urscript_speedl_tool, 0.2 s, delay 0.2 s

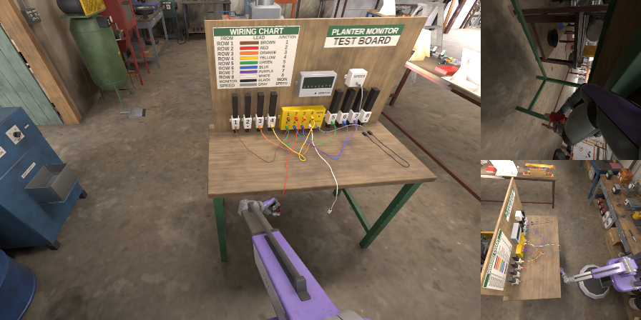R 201 983 660, 77 59 -23, 27 2 96, 0, tips 14 38 121, 16 62 122, 7 32 71, -8 28 65, -17 31 57. Base. Camera 1692, 0 67 74, 100 0 0

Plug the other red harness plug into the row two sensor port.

speedl(in_tool([-0.138, -0.109, -0.166, 0.16, 0.69, 0.19]), a=5)
rq_move(255)
set_thumb([0.000, 0.000, 0.000])
set_index([0.000, 0.000, 0.000])
set_middle([0.000, 0.000, 0.000])
set_ring([0.000, 0.000, 0.000])
set_little([0.000, 0.000, 0.000])
set_base([0.000, 0.000, 0.00])
